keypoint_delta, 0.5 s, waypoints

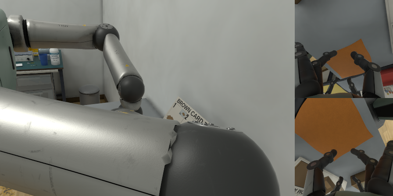R -65 553 367, -1 100 8, -97 -3 23, 36, tips 0 -28 145, 23 103 129, 0 26 147, -23 102 129. L -37 552 506, -4 100 -6, 97 3 -24, 35, tips 0 27 145, 23 -101 131, 0 -26 146, -23 -103 129. Base. Camera 670, 3 45 89, 100 -8 0

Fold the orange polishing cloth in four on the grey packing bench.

R532519439501500508490500471t500501500i500500501m500499500r500500500 L482519456511500524499500488t500499500i500498498m500500500r500500500 B500500500
